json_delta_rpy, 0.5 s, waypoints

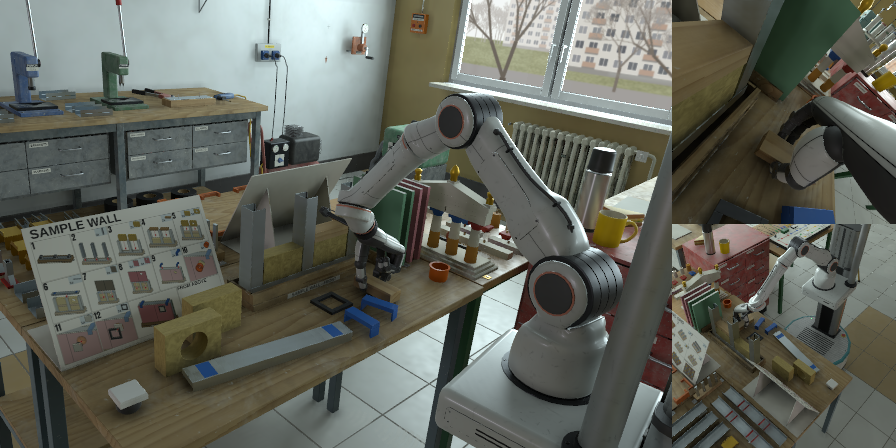R 642 -279 33, 0 0 -100, -8 -100 0, 40, tips 21 36 176, 33 97 178, 9 97 177, -14 57 89, -30 56 80. Base. Camera -141 936 759, 56 -74 -36, -77 -63 9

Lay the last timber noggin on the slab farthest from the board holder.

{"arm": {"position": {"x": 4.6, "y": 21.0, "z": 82.0}, "rotation": {"roll": 3.3, "pitch": -0.6, "yaw": 16.0}, "grip": 0.18, "thumb": {"thumb_x": 3.0, "thumb_y": 29.5, "thumb_z": -8.1}, "index": {"index_x": -1.7, "index_y": -14.8, "index_z": -3.3}, "middle": {"middle_x": -0.6, "middle_y": -14.8, "middle_z": -5.0}, "ring": {"ring_x": -0.8, "ring_y": 1.2, "ring_z": -7.7}, "little": {"little_x": 0.0, "little_y": 2.1, "little_z": -6.2}}}
